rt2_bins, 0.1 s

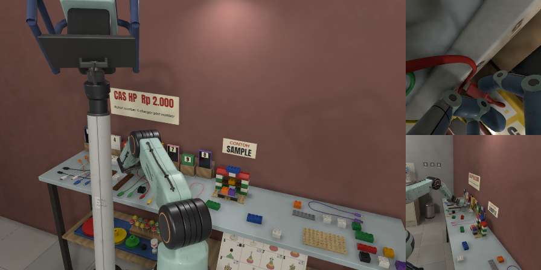R 706 326 41, 87 -22 -45, 47 8 88, 25, tips 0 28 101, 16 7 131, -15 8 131. Base. Camera -654 -125 829, 91 12 -39, 14 -99 4

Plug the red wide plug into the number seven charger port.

0 127 128 128 132 139 128 237 128 128 128 128 128 128 128 128 128 128 128 128
